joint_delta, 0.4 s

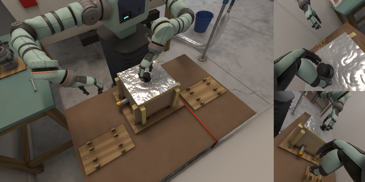R joints -8 94 16 98 150 -84 -37, 392 -445 241, 0 0 -100, 45 89 0, 36, tips 12 15 105, 18 64 105, 3 64 105. L joints 82 5 -49 77 87 -85 24, 457 -200 229, 3 -1 -100, -23 97 -2, 52, tips 13 -7 104, 18 -72 105, 3 -72 105. Torso joints 238. Base. Camera 800 -486 725, -49 32 -81, 62 79 -6

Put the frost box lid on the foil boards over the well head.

R500500501500500500500501t500500500i500501500 L525509511508528477520501t500501500i500501500m500500500 B500500500
